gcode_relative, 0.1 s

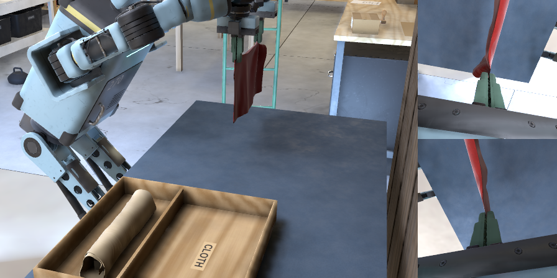R 550 -123 1087, 0 1 -100, 100 -1 0, 2. L 550 124 1089, 1 0 -100, -100 0 -1, 1. Base. Camera 956 -1585 1497, -29 87 -40, 95 32 1

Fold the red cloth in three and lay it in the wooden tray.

T1 G91 G1 X0.0 Y0.0 Z0.0 A0.0 B0.0 C0.0 S0.3
T2 G91 G1 X0.0 Y0.0 Z0.0 A0.0 B0.0 C0.0 S2.4
M100 (base) 0.1 -1.0 0.0
